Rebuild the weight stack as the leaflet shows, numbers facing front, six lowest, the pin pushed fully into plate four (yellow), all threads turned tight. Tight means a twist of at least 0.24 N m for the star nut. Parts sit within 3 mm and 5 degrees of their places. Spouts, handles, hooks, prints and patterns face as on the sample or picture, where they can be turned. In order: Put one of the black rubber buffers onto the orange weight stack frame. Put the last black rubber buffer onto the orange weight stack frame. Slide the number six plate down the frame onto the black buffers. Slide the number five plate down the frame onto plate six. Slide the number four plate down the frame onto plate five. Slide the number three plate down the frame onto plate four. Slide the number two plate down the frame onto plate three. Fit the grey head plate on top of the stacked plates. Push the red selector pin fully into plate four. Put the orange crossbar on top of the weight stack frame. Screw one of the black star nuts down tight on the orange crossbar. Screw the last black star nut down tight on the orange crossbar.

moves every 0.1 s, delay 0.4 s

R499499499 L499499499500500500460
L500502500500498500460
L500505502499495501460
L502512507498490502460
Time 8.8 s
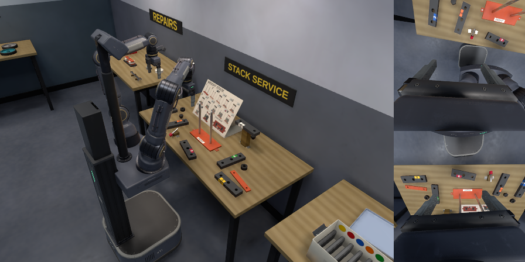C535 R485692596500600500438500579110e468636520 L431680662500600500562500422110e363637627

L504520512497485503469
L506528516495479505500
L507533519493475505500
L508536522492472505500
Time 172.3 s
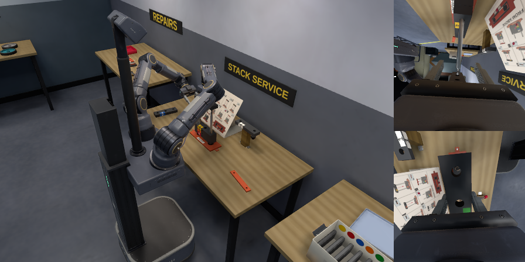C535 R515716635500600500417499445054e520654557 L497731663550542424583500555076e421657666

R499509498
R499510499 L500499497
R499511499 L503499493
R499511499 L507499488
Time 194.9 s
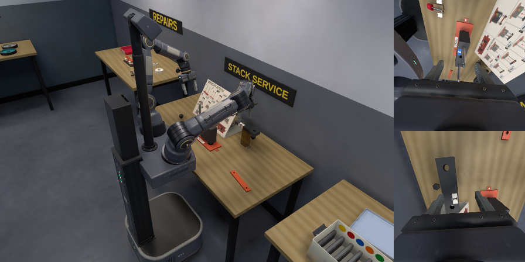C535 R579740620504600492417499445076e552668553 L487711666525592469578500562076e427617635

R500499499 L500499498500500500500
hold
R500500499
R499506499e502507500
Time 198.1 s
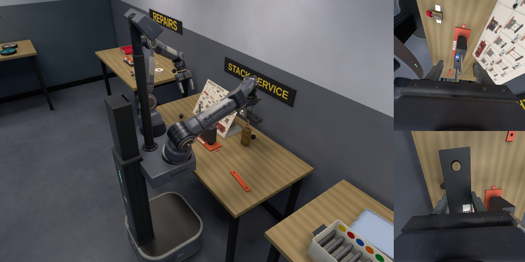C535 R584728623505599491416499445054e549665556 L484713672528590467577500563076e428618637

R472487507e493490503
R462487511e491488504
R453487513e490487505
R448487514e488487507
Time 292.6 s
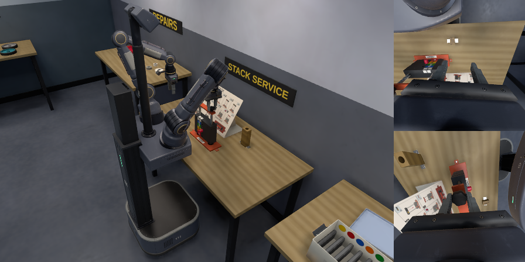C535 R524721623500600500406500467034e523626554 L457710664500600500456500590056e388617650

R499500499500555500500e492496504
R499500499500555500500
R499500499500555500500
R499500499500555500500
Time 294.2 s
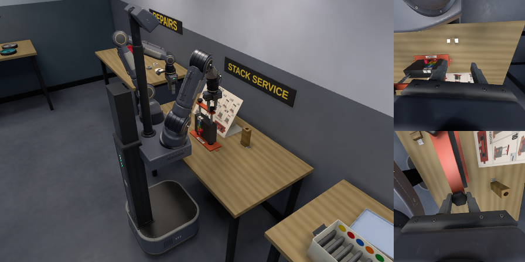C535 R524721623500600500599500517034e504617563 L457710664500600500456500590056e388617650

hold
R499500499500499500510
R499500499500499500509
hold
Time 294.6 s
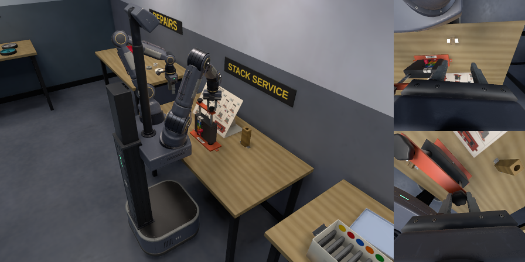C535 R524721623500600500599500487034e502616564 L457710664500600500456500590056e388617650

hold
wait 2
R500500499500497500500
R500500499500478500500
R500499499500457500500
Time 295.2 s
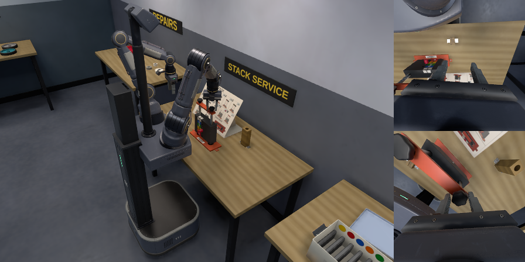C535 R523721623500600500599500488043e502616564 L457710664500600500456500590056e388617650

R499499500501446500500
R499499500501444500500
R499499499500445500500
R500499499500445500500
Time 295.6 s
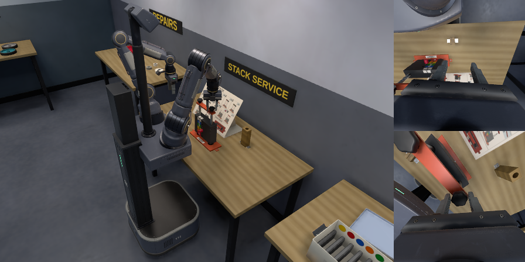C535 R523722623500600500600500508043e503616564 L457710664500600500456500590056e388617650

R500500499500445500500
R499500499500445500500
R499500499500445500500
R499499499500444500500
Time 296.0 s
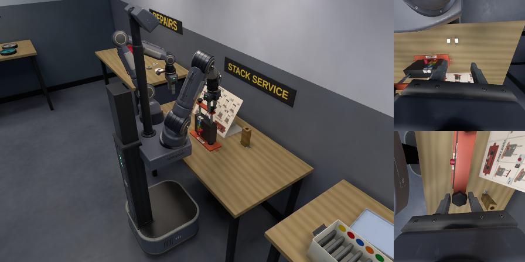C535 R523721623500600500563500578043e507618561 L457710664500600500456500590056e388617650

R499499499500444500500
R499499499500444500500
R500500499500444500500
R500500499500445500500
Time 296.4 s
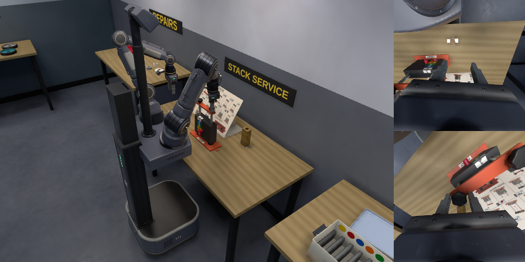C535 R524722623500600500488500599043e511619559 L457710664500600500456500590056e388617650

R499499499500445500500
R499499499500444500500
R499500499500444500500e514508494
R500500499500444500500
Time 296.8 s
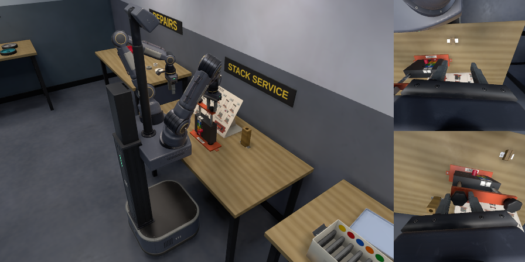C535 R524722623500600500420500560043e515621557 L457710664500600500456500590056e388617650

R500500499500444500500
R499499499500445500500
R499499500500445500500
R499499499500445500500
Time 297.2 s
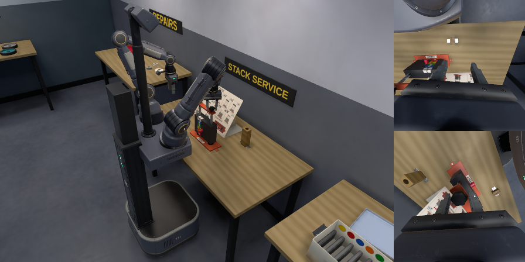C535 R524722623500600500404500473043e521625554 L457710664500600500456500590056e388617650

R499500499500446500500
R499500499500444500500e515512495
R499500499500444500500
R500499499501444500500
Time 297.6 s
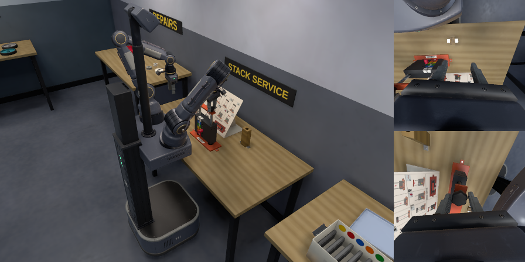C535 R524721623500600500452500412043e526628553 L457710664500600500456500590056e388617650

R499499499500444500500
R499499499500445500500
R499500500500444500500
R500500499500444500500e515517497
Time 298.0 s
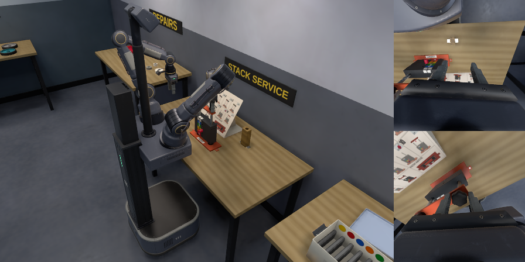C535 R524721623500600500531500405043e532633551 L457710664500600500456500590056e388617650

R499499499500445500500
R499499499500449500500
R499500499500467500500
R499500499500488500500
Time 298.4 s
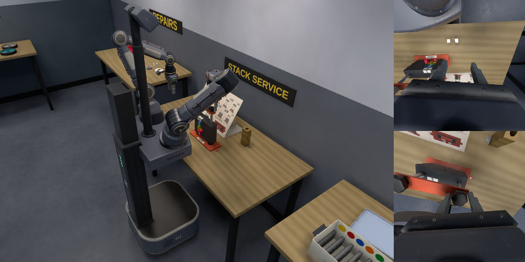C535 R524721623500600500590500457043e537639550 L457710664500600500456500590056e388617650

hold
hold
R499499500500500500487
hold
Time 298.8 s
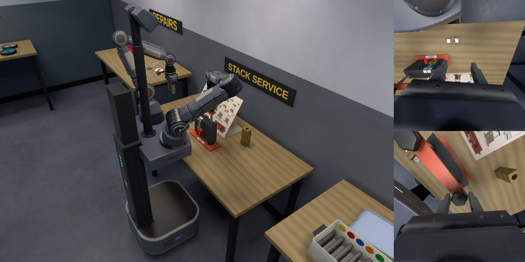C535 R524722623500600500600500504043e541643549 L457710664500600500456500590056e388617650

hold
R500500499
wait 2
R499500499500504500494
R499500499500523500500
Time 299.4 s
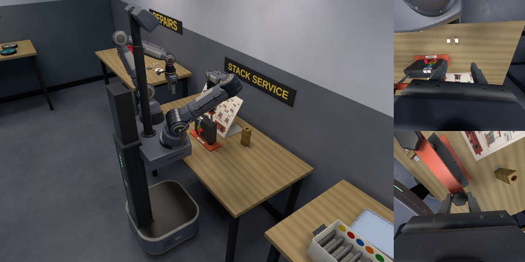C535 R524721623500600500600500505035e541643549 L457710664500600500456500590056e388617650

R499500499500543500500
R499500499500554500500e489486501
R499500499500556500500
R499500499500557500500
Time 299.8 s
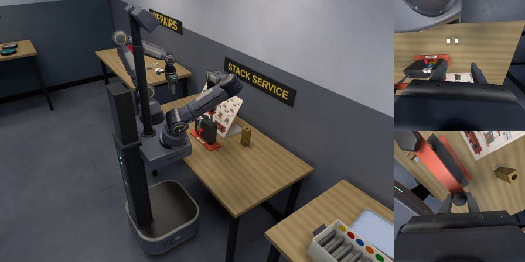C535 R524721623500600500600500500034e541643549 L457710664500600500456500590056e388617650

R499500499500556500500
R499500499500555500500
R499500499500556500500
R499500499500556500500e489491504
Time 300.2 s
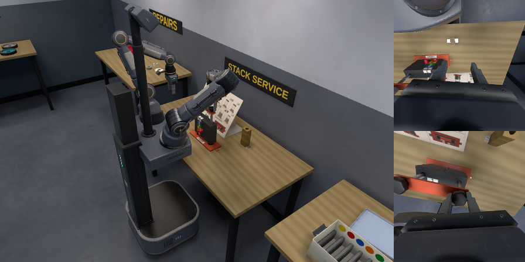C535 R524721623500600500571500430034e536637550 L457710664500600500456500590056e388617650

R499500499500556500500
R499500499500556500500
R499500499500556500500
R499500500500556500500
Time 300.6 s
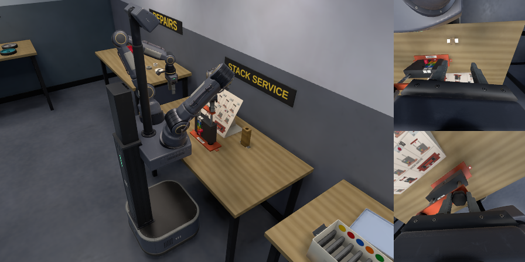C535 R524721623500600500499500400034e530631551 L457710664500600500456500590056e388617650

R499500500500555500500
R499500500500555500500
R499500500500556500500
R499500500500557500500
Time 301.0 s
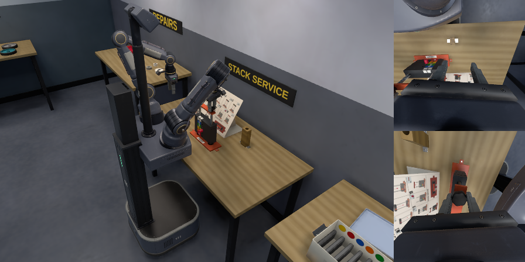C535 R524721623500600500420500441034e523626554 L457710664500600500456500590056e388617650

R499500500500556500500
R499500500500557500500e492496504
R499500500500556500500
R499500500500555500500
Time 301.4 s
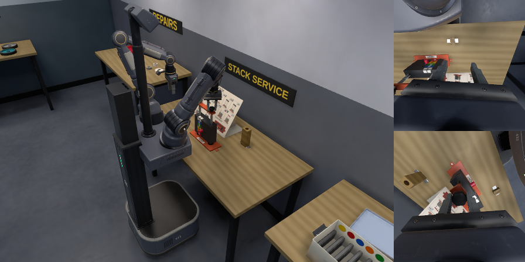C535 R524721623500600500401500516034e518623556 L457710664500600500456500590056e388617650

R499500500500555500500
R499500500500556500500
R499500499500557500500
R500500499500556500500
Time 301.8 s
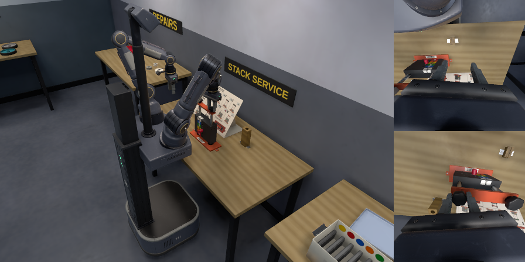C535 R523722623500600500436500577034e515621557 L457710664500600500456500590056e388617650

R500500499500556500500
R500500499500556500500
R499500499500556500500
R499500499500556500500
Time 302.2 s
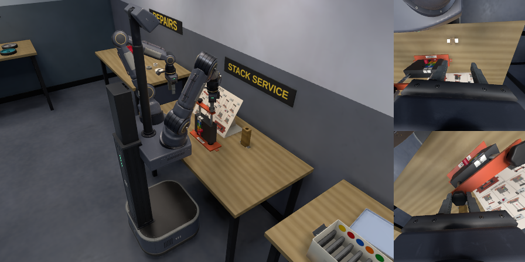C535 R523722623500600500512500599034e510619559 L457710664500600500456500590056e388617650

R499500499500555500500
R499500499500556500500e492497506
R499500499500552500500
R499500499500533500500
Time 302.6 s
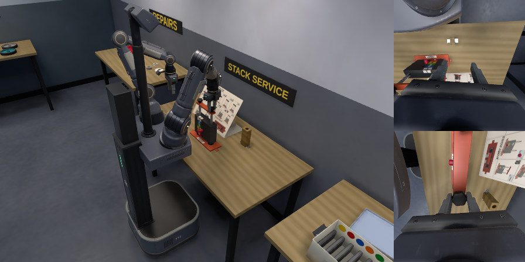C535 R523722623500600500580500560034e506617562 L457710664500600500456500590056e388617650

R499500499500513500500
hold
hold
R499500499500500500510
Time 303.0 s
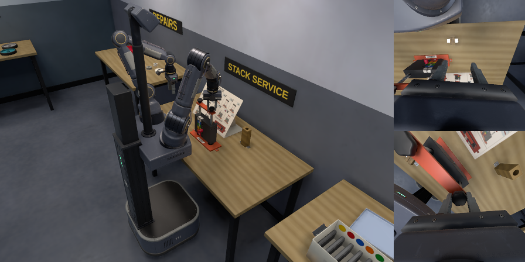C535 R524722623500600500599500488034e502616564 L457710664500600500456500590056e388617650

R499500499500500500509
hold
hold
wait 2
R500499499500496500500
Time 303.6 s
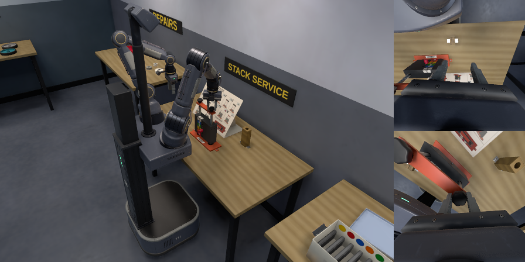C535 R524722623500600500599500483037e501616565 L457710664500600500456500590056e388617650

R500500499500477500500
R500500499500457500500
R499499499500446500500
R499499499500444500500
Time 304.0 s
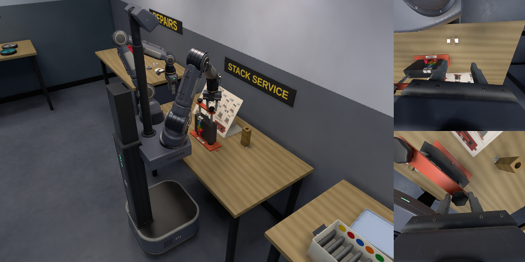C535 R523722623500600500599500485043e501616565 L457710664500600500456500590056e388617650

R499499499500444500500
R500500499500444500500
R500500499500444500500
R499500499500443500500
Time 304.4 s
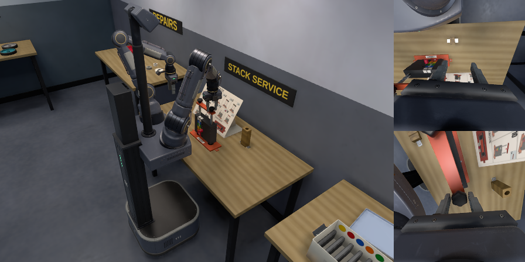C535 R523722623500600500585500552043e505617563 L457710664500600500456500590056e388617650

R499499499500444500500
R499499499500444500500
R499499499500444500500
R499500499500444500500
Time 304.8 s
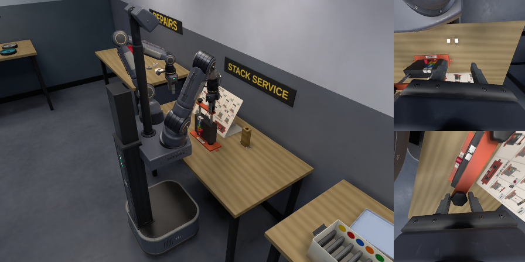C535 R524722623500600500531500595043e508618561 L457710664500600500456500590056e388617650

R500500499500444500500
R499500499500444500500
R499499499500444500500
R499499499500444500500
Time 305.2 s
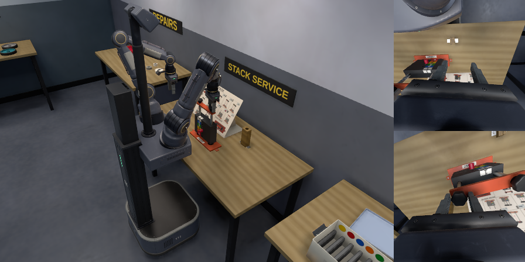C535 R523722623501600500444500583043e513620558 L457710664500600500456500590056e388617650

R500499500500444500500
R500499500500443500500
R499500499500444500500e514510494
R499500499500444500500
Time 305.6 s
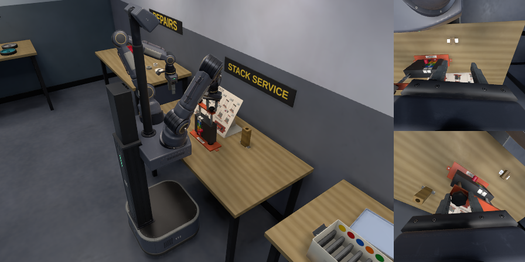C535 R523722623500600500404500526043e517622557 L457710664500600500456500590056e388617650

R499499499500444500500
R499499499500445500500
R499500499500444500500
R500500499500445500500
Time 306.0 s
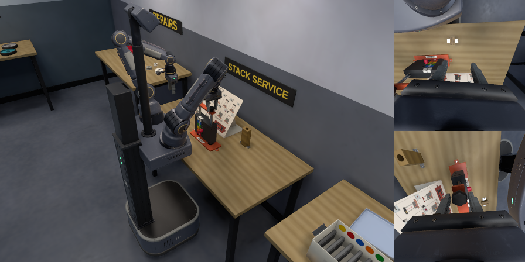C535 R524722623500600500415500447043e522625554 L457710664500600500456500590056e388617650

R499499499501444500500
R499499499501444500500
R499500499500444500500e515514496
R499500500500444500500
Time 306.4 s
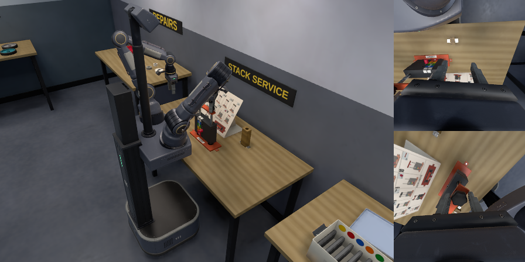C535 R523722623500600500480500402043e527629553 L457710664500600500456500590056e388617650

R500499500500445500500
R499499499500443500500
R499500499500443500500
R499500499501448500500
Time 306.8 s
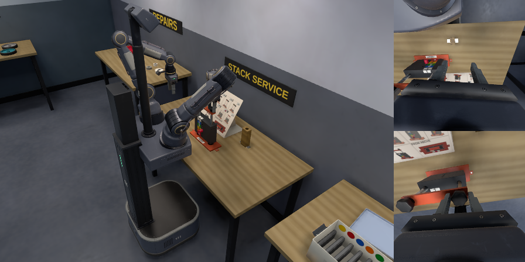C535 R523722623500600500557500417043e532634551 L457710664500600500456500590056e388617650

R500499499501467500500e509511498
R499499499
R499499500500498500500
hold
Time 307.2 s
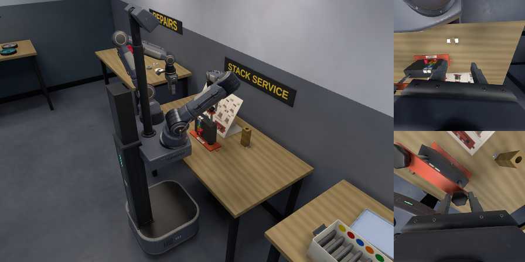C535 R523722623500600500599500485043e538640550 L457710664500600500456500590056e388618650

hold
R499500499500501500487
hold
hold
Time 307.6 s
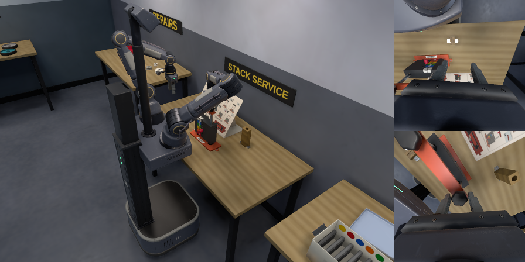C535 R524722623500600500600500505043e540642549 L457710664500600500456500590056e388617650

hold
hold
hold
R499499499500503500494
R499499499500521500500
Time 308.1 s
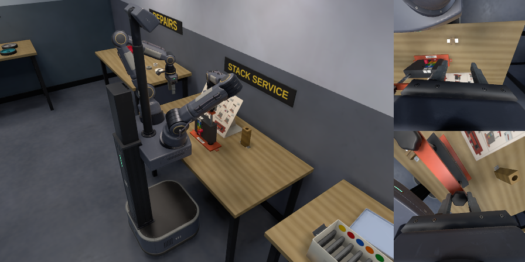C535 R524722623500600500600500504035e540642549 L457710664500600500456500590056e388617650

R499499499500541500500
R499499499500551500500
R499499499500553500500
R499500499500553500500e489488503
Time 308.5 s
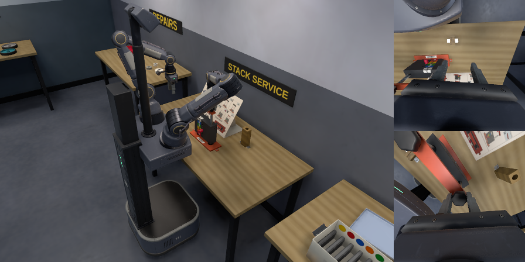C535 R524722623500600500600500492034e539641549 L457710664500600500456500590056e388617650

R499500499500552500500
R499500499500553500500
R499500499500553500500
R499500499500552500500
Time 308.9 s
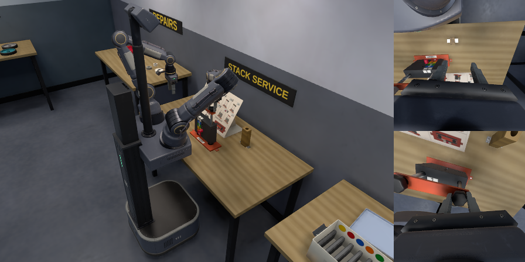C535 R524722623500600500574500433034e535636550 L457710664500600500456500590056e388617650

R499499499500553500500
R499499499500553500500
R499500499500554500500
R499500499500553500500
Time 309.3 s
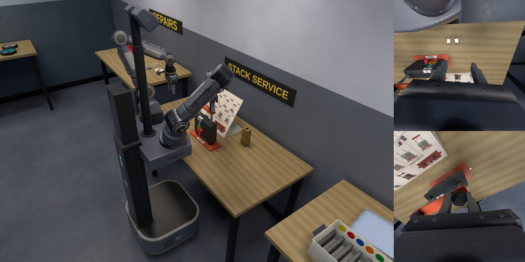C535 R524722623500600500507500400034e530631551 L457710664500600500456500590056e388617650

R499500499500554500500e492495504
R499500499500552500500
R499500499500554500500
R499500499500554501500
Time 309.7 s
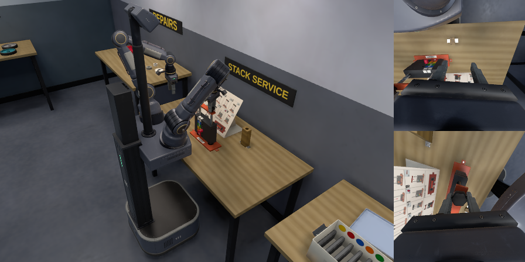C535 R524722623500600500435500424034e524627553 L457710664500600500456500590056e388617650

R499500499500554501500
R499500499500553500500
R499500499500553500500
R499500499500554500500
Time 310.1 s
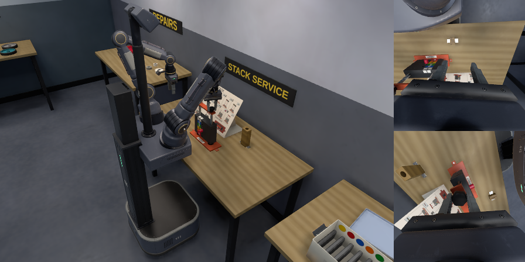C535 R524722623500600500400500500034e519623556 L457710664500600500456500590056e388617650

R499500499500552500500
R499500499500554500500
R499500499500552500500
R499500499500553500500
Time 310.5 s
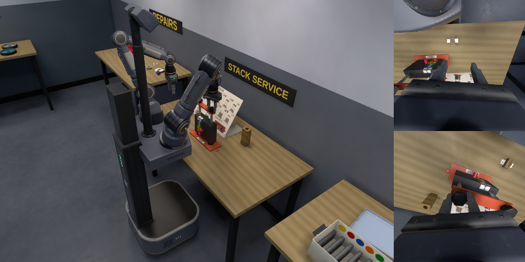C535 R524722623500600500422500562034e515621557 L457710664500600500456500590056e388617650

R499500499500552500500
R499500499500554500500
R499500499500553500500e492497504
R499500499500552500500
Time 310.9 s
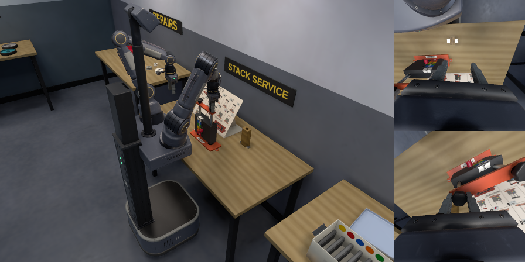C535 R524722623500600500487500599034e511619559 L457710664500600500456500590056e388617650

R499500499500552500500
R499500499500543500500
R499500499500533500500
R499500499500523500500
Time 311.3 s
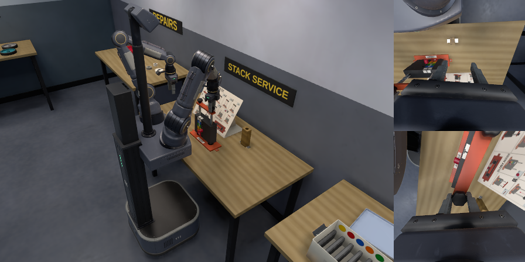C535 R524722623500600500560500580034e507618562 L457710664500600500456500590056e388617650

R499500499500517500500
R499500499500510500500
hold
hold
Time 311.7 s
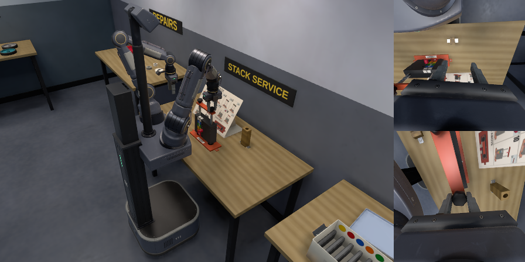C535 R524722623500600500593500536034e503617563 L457710664500600500456500590056e388617650

R499500499500502500522
hold
hold
hold
hold
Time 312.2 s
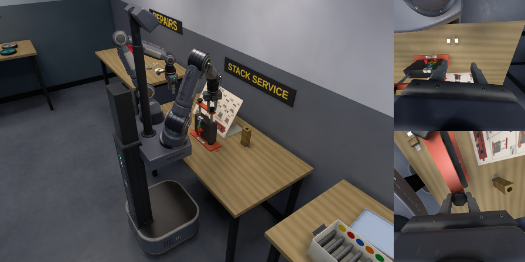C535 R524722623500600500597500526034e502616564 L457710664500600500456500590056e388617650

hold
hold
hold
R499494499
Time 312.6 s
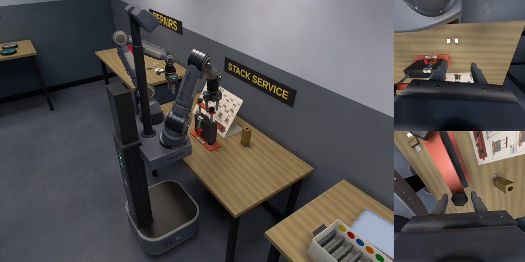C535 R523722623500600500597500524056e502616564 L457710664500600500456500590056e388617650

R499486499
R499474499
R499463499
R499454499
R499450499
R499453499
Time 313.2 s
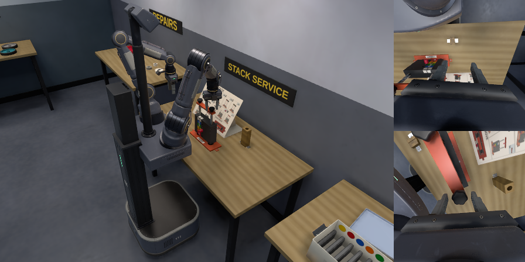C535 R523719623500600500597500524056e501615561 L457710664500600500456500590056e388617650

R499457500
R500468499
R500481499
R499492499
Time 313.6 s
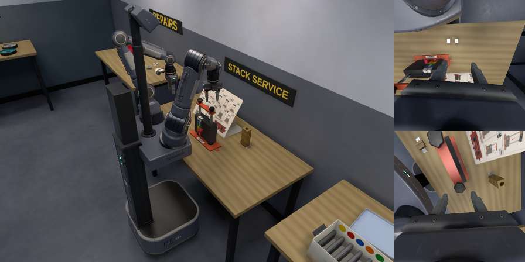C535 R523702623500600500597500524056e498614555 L457710664500600500456500590056e388617650

hold
hold
hold
hold
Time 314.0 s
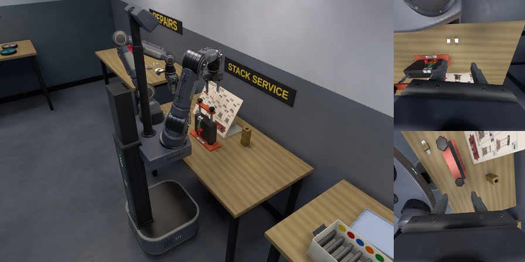C535 R523688623500600500597500524056e496613551 L457710664500600500456500590056e388617650

R500500499
hold
R500500499
hold
